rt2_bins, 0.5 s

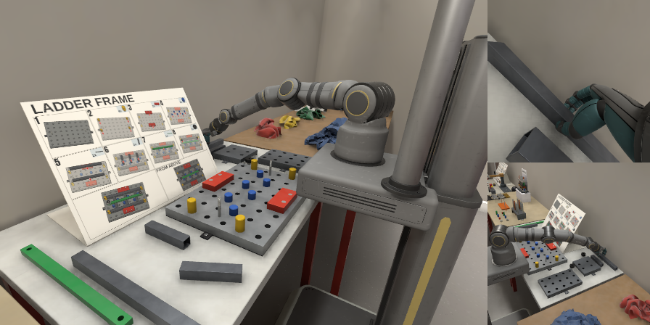R 734 -109 -6, 20 0 -98, 98 0 20, 20, tips 13 23 104, 20 56 105, 5 56 105. Base. Camera -11 792 388, 46 -81 -37, -86 -51 3

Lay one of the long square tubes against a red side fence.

0 128 128 158 128 128 128 240 128 128 128 128 128 128 128 128 128 128 128 128
